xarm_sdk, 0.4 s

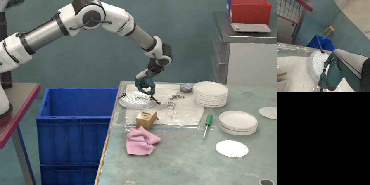R 832 244 64, 14 10 -98, -75 66 -4, 9, tips 17 29 106, 18 63 108, 7 44 67, -10 41 60. Camera 893 -1575 869, -5 91 -40, 100 6 2
arm.set_servo_cartesian([832.4, 244.5, 64.5, -177.4, 9.7, -131.2])
arm.set_gripper_position(81)
arm.move_thumb(17.2, 29.3, 106.4)
arm.move_index(17.7, 63.2, 107.7)
arm.move_middle(6.7, 43.8, 67.5)
arm.move_ring(-10.2, 40.9, 60.1)

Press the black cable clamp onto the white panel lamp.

arm.set_servo_cartesian([804.3, 275.8, 56.9, -176.8, 2.0, -109.9])
arm.set_gripper_position(56)
arm.move_thumb(17.2, 30.2, 105.4)
arm.move_index(17.7, 60.4, 106.6)
arm.move_middle(6.7, 43.8, 68.5)
arm.move_ring(-10.2, 41.0, 60.0)
